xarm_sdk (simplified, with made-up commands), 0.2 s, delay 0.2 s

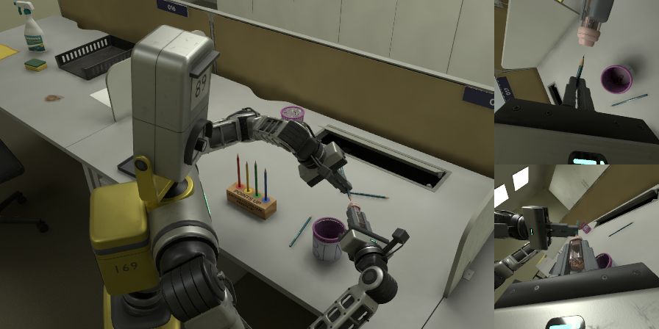R 461 -9 251, 21 98 0, 82 -18 -54, 21. L 476 95 256, 63 -14 -76, -74 16 -65, 5. Base. Camera 28 -798 1053, 17 79 -59, 97 -24 -4
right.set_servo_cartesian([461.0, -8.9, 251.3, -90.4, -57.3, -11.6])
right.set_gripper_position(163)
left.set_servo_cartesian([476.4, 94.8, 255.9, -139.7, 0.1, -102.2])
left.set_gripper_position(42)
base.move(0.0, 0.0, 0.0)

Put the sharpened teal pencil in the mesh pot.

right.set_servo_cartesian([461.7, -10.1, 250.7, -90.4, -57.2, -11.6])
right.set_gripper_position(95)
left.set_servo_cartesian([477.5, 93.5, 255.5, -139.8, 0.2, -102.2])
left.set_gripper_position(3)
base.move(70.8, -5.8, -9.7)
